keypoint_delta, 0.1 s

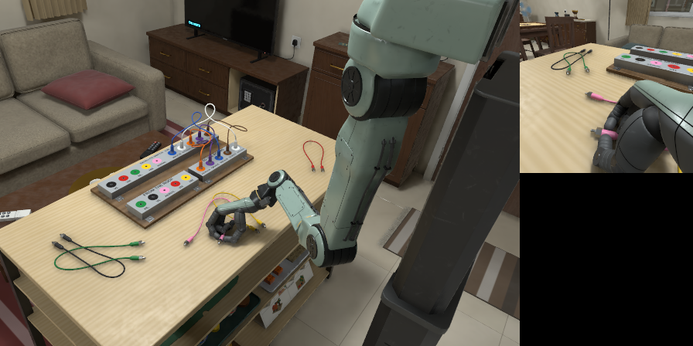R -39 933 929, -23 84 -50, -92 -3 38, 1, tips 24 41 128, 24 69 131, 8 53 89, -14 48 80. Base. Camera 931, 5 58 81, 100 -9 0

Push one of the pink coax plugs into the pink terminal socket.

R500507499496497499504498496t499507497i501492495m500500496r500500496 B500500500
